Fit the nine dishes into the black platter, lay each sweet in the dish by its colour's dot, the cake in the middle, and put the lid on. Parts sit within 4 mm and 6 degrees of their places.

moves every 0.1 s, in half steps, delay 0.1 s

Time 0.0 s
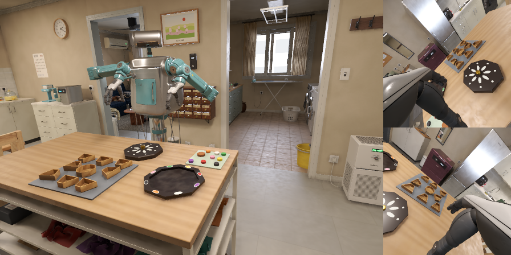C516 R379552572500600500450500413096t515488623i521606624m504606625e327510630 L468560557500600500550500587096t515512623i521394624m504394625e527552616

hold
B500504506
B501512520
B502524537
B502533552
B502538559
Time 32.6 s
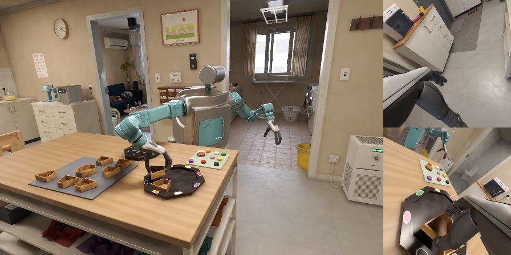C516 R457608452499600500597501525054t515510624i521579625m504580625e428568511 L633635602491598517452481586096t515512623i521394624m504394625e614611680

R498512499
R500520500
R500530500
R498530499
R498524499
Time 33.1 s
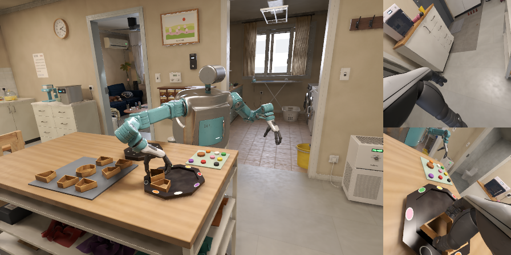C516 R457613451499600500597501525054t515510624i521579625m504580625e428569511 L633635602491598517452481586096t515512623i521394624m504394625e614611680

R495516496
R492512494
R494508495
R497506497
hold
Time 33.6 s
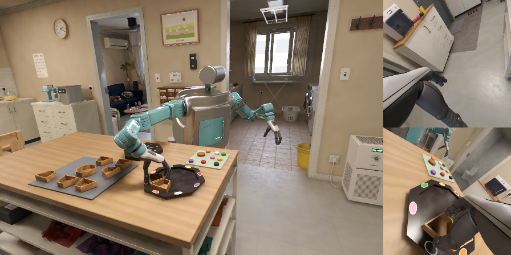C516 R455617450500600500597501525054t515510624i521579625m504580625e429571510 L633635602491598517452481586096t515512623i521394624m504394625e614611680

hold
R498500499
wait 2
Rt501507500i500495500m500497500
R498502499t499500500i500499500m500499500
Rt500499500i500501500m500501500
Rt500498500i500501500m500502500
Rt500498500i500502500m500502500
R500498500t500497500i500502500m500502500
R500480500t500492500i500510500m500509500
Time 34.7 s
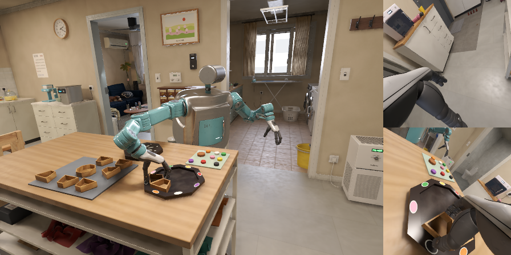C516 R455618450499600500597501525059t515508625i521582625m504582625e430571510 L633635602491598517452481586096t515512623i521394624m504394625e614611680

R496460502500502497500t500493500i500510500m500509500
R478448511500508497500t500496500i500507500m500507500
R454448519500516500500
R428466529500524500500
R411486534500530500500
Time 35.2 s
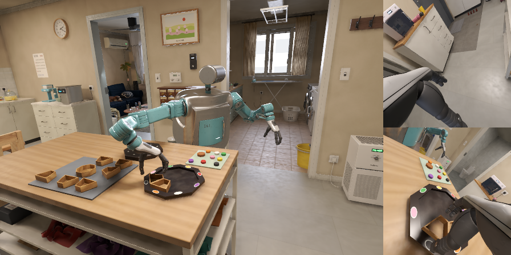C516 R450608452500600500598500519076t515501625i521592626m504592625e425568513 L633635602491598517452481586096t515512623i521394624m504394625e614611680

R402498539500534500500
R402498539500534500500
R399500539501534498500
R400500538501534498500
R400500538500534500500
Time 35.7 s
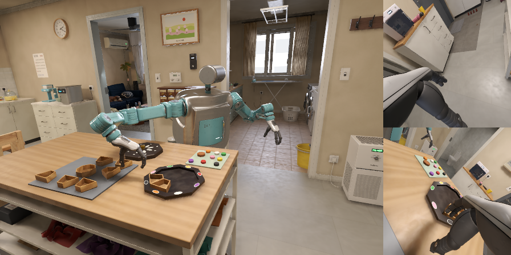C516 R425606461500600500599500489076t515501625i521592626m504592625e408567529 L633635602490598517452481586096t515512623i521394624m504394625e614611680

R402500539502534501500
R409504537502532501500e474498545
R421508531500528500500e480504535
R441514522500520500500
R463518514500512500500
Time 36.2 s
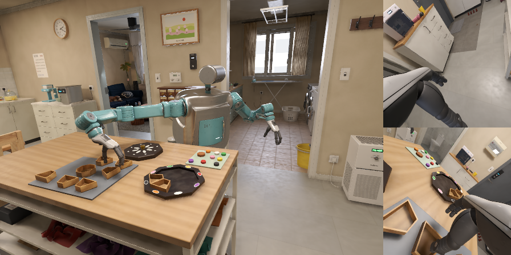C516 R401607471500600500592499461076t515501625i521592626m504592625e400566543 L633635602490598517452481586096t515512623i521394624m504394625e614611680

R482514506
hold
R500500500
hold
R500500500
R499506502t500504500i500496500m500495500
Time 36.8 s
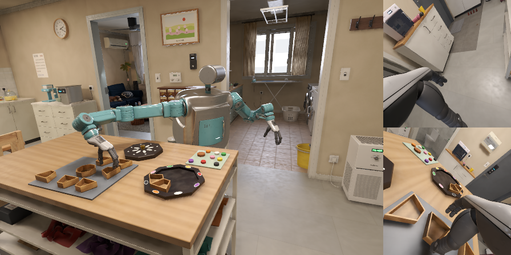C516 R396610473501600500590499456076t515501625i521592626m504592625e399567545 L633635602491598517452481586096t515512623i521394624m504394625e614611680

R496518502500502503500
R496528502t500504500i500496500m500495500
R497532500t500504500i500496500m500495500
R500528500t500504500i500496500m500495500
R500522500t500504500i500496500m500495500
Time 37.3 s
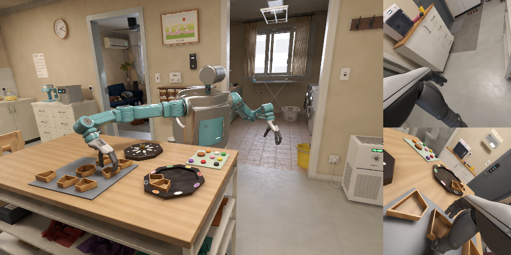C516 R395615473499600500589501455066t515506625i521587626m504586625e399567545 L633635602491598517452481586096t515512623i521394624m504394625e614611680

R500512500t500504500i500496500m500495500
Rt500504500i500495500m500495500
R500502500t500499500i500495500m500499500
Ri500495500
Rt500502500i500499500m500499500
Rt500509499i500497499m500497499
